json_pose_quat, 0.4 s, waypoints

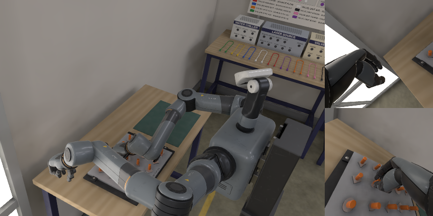R 495 183 49, 1 -3 -100, 98 -19 2, 4, tips 17 36 123, 24 56 124, 6 57 125, -14 43 56. L 522 456 187, 0 0 -100, -100 0 0, 23, tips 17 -27 124, 25 -66 125, 6 -66 124, -13 -40 66. Base. Camera -109 901 1043, 41 -71 -58, -82 -56 10
{"right": {"position": [0.495, 0.183, 0.049], "rotation": [0.017, 0.773, 0.635, -0.006], "gripper": 0.004, "thumb": [0.017, 0.036, 0.123], "index": [0.024, 0.056, 0.124], "middle": [0.006, 0.057, 0.125], "ring": [-0.014, 0.043, 0.056]}, "left": {"position": [0.522, 0.456, 0.187], "rotation": [0.002, -0.707, 0.707, 0.001], "gripper": 0.023, "thumb": [0.017, -0.027, 0.124], "index": [0.025, -0.066, 0.125], "middle": [0.006, -0.066, 0.124], "ring": [-0.013, -0.040, 0.066]}, "base": [0.000, 0.000, 0.000]}

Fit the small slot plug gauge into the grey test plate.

{"right": {"position": [0.496, 0.184, 0.051], "gripper": 0.006, "thumb": [0.017, 0.035, 0.123], "index": [0.024, 0.057, 0.124], "middle": [0.006, 0.058, 0.125], "ring": [-0.013, 0.042, 0.056]}, "left": {"ring": [-0.013, -0.041, 0.066]}}
